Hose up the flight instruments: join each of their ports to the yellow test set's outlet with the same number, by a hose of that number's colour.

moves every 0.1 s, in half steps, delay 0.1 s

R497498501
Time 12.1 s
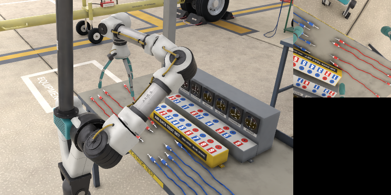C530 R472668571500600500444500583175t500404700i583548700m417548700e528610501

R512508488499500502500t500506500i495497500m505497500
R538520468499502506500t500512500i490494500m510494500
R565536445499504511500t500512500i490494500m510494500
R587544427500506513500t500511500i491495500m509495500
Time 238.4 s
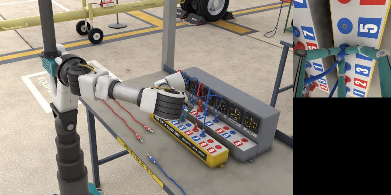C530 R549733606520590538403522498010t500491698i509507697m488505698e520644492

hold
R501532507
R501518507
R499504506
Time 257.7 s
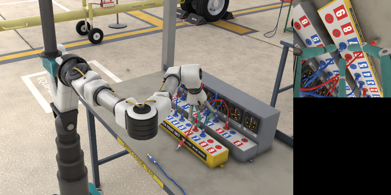C530 R558708556519597518408511537028t500480700i517510700m482510699e499641466

R412592566444508573500
R430598579441508574500
R442592581444508568500
R449582575452508557500
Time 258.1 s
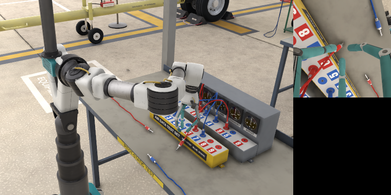C530 R543721562484598492409489541027t500480700i517510700m483510699e516631487

R464554551468506538500
R478528527
hold
hold
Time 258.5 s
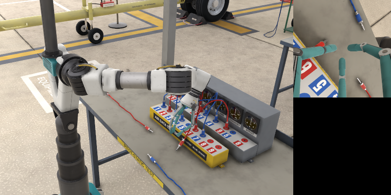C530 R535732570458587472416475548027t500480700i517510700m483510699e527632514

hold
R497498501
R492490494
R483478480
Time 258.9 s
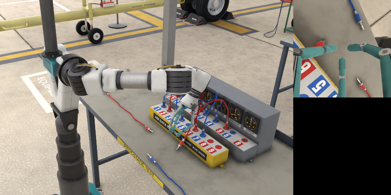C530 R535732570458586472416475548027t500480700i517510700m483510699e528632515

R476468468
R471462459e482484446
R473468464
R482478478
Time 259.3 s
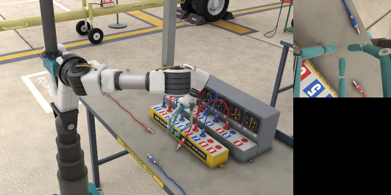C530 R532728566458587472416475548027t500480700i517510700m483510699e526630509

hold
hold
hold
R527502500501520503500
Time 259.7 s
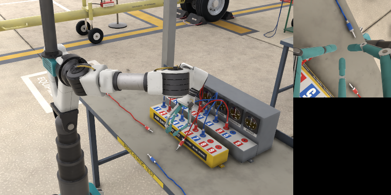C530 R530726563458587472416475548027t500480700i517510700m483510699e524629505

R559510498500544504500
R595518498500572509500
R615524497499586511500e510530521
R614524496496586513500e517532538
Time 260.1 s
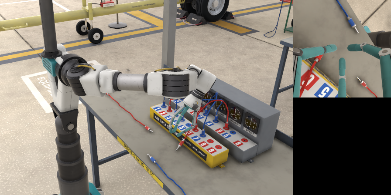C530 R540728564450585484432472568027t500480700i517510700m483510699e525633507

R599520498496574513500e516534548
R565512499497550510500e513524538
Re507516521
hold
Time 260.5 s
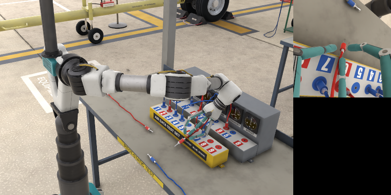C530 R554731565441581503464470588027t500480700i517510700m484511699e527636512

hold
hold
Rm497499501
hold
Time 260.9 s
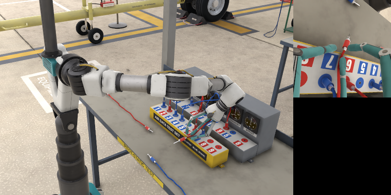C530 R555731565441581506467470590027t500480700i517510700m485511699e527636512

Rm496498501
hold
hold
hold
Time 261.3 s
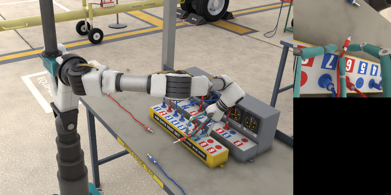C530 R555731565441581505467470590027t500480700i517510700m484510700e527636512

R487496496513492491500m496499500
R476494490529482478500
R459492484545470464500
R446494482554460453500
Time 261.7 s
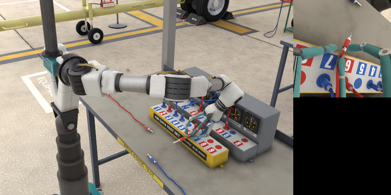C530 R554731564444583508462467586028t500480700i517510700m482509699e526636507

R442502487554458449500
R447508494549460451500m500500501
R462506499533472465500m502501500
R479502503
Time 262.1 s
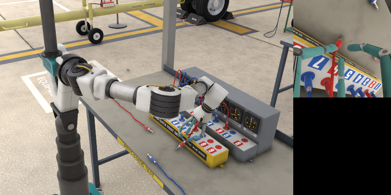C530 R548732563465591523435459564029t500480700i517510700m480509700e513638482

R491498505506494492500
Rm501500500
hold
hold
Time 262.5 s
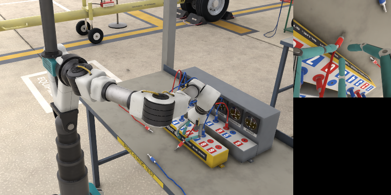C530 R546733564471592528427460556028t500480700i517510700m482510700e509640476

hold
hold
R478512487498492481500
R461526479495484464500
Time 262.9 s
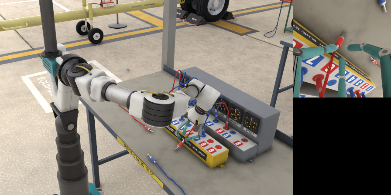C530 R546733563471592528427460556027t500480700i517510700m482510700e509640476

R461540488495482460500
R479546505497486470500
R501546521
R512540521
